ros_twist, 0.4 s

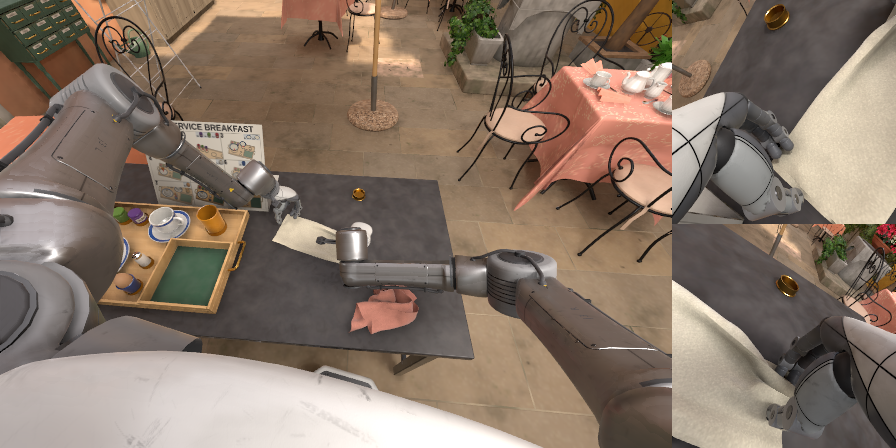R 562 66 837, 2 0 -100, 99 -12 2, 29, tips 15 29 134, 26 74 135, 7 75 135, -11 44 70. L 614 324 845, -23 12 -97, -85 46 25, 43, tips 14 -21 134, 26 -80 136, 7 -80 135, -11 -44 71. Base. Head 14 54. Camera 127 20 1577, 56 14 -82, 25 -97 0

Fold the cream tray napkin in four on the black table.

right_twist: {linear: {x: -0.004, y: 0.001, z: 0.000}, angular: {x: 0.00, y: 0.00, z: 0.00}}
right_gripper: {position: 0.031}
right_thumb: {thumb_x: 0.000, thumb_y: 0.000, thumb_z: 0.000}
right_index: {index_x: 0.000, index_y: 0.000, index_z: 0.000}
right_middle: {middle_x: 0.000, middle_y: 0.000, middle_z: 0.000}
right_ring: {ring_x: 0.000, ring_y: 0.000, ring_z: 0.000}
left_twist: {linear: {x: 0.000, y: 0.000, z: 0.000}, angular: {x: 0.00, y: 0.00, z: 0.00}}
left_gripper: {position: 0.043}
left_thumb: {thumb_x: 0.000, thumb_y: 0.000, thumb_z: 0.000}
left_index: {index_x: 0.000, index_y: 0.001, index_z: -0.001}
left_middle: {middle_x: 0.000, middle_y: 0.000, middle_z: 0.000}
left_ring: {ring_x: 0.000, ring_y: 0.000, ring_z: 0.000}
cmd_vel: {linear: {x: 0.000, y: 0.000}, angular: {z: 0.000}}
head: {pan: 0.00, tilt: 0.00}
